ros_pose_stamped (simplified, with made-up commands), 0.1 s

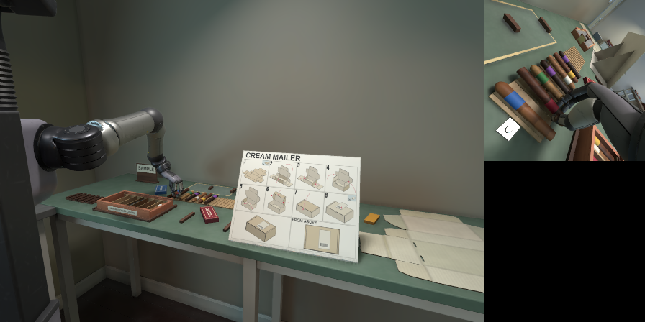R 519 -333 28, 0 1 -100, -50 -87 0, 11, tips 13 27 105, 20 51 105, 5 50 105, -8 34 50. Base. Camera -616 -473 411, 97 -14 -20, -14 -99 1
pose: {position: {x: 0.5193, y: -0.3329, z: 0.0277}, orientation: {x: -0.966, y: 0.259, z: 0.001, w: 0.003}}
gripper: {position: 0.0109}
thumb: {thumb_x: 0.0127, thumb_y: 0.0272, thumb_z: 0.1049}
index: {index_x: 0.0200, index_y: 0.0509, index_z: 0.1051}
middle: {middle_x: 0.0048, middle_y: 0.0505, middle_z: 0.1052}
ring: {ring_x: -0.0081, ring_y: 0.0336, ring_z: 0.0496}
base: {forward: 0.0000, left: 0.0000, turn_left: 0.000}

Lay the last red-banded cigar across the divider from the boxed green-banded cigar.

pose: {position: {x: 0.5187, y: -0.3329, z: 0.0645}, orientation: {x: -0.978, y: 0.208, z: -0.003, w: 0.002}}
gripper: {position: 0.0000}
thumb: {thumb_x: 0.0135, thumb_y: 0.0357, thumb_z: 0.1027}
index: {index_x: 0.0194, index_y: 0.0480, index_z: 0.1045}
middle: {middle_x: 0.0049, middle_y: 0.0464, middle_z: 0.1031}
ring: {ring_x: -0.0081, ring_y: 0.0346, ring_z: 0.0488}
base: {forward: -0.0001, left: -0.0002, turn_left: 0.000}
